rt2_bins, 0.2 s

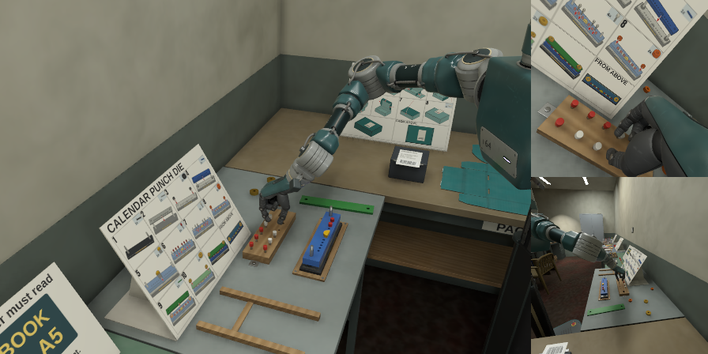R 521 -274 873, 0 1 -100, 88 -47 -1, 9, tips 15 29 124, 16 64 126, 7 43 73, -10 40 65, -21 38 58. Base. Camera 676 831 1632, -10 -87 -49, -99 12 0

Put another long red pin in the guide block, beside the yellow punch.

0 148 126 117 128 128 128 231 128 128 128 128 128 128 128 128 128 128 128 129 128 129 129 128 128 128
